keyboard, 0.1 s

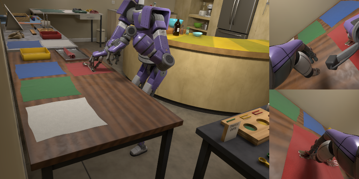R -241 498 1444, -27 96 6, -95 -26 -15, 0, tips 15 41 124, 24 52 126, 7 59 125, -10 42 58. L -100 420 1317, 0 100 0, 86 0 51, 22, tips 15 -28 124, 24 -65 126, 7 -66 125, -10 -40 66. Base. Camera 1409, 3 41 91, 100 -8 0

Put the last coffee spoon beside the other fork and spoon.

R> f2
